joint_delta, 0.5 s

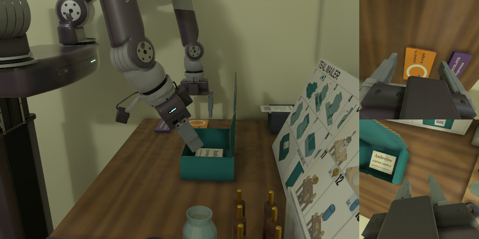R joints 16 33 31 105 -73 -26 34, 477 -212 958, 42 31 -85, 46 -88 -10, 41. L joints 10 51 20 96 2 12 -102, 435 254 869, 1 -1 -100, -100 0 -1, 93. Torso joints 809. Base. Camera 565 -874 1225, -16 94 -31, 99 15 -4

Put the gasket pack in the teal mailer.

R500499501500501500499500 L549548512467483472469500 B500500500
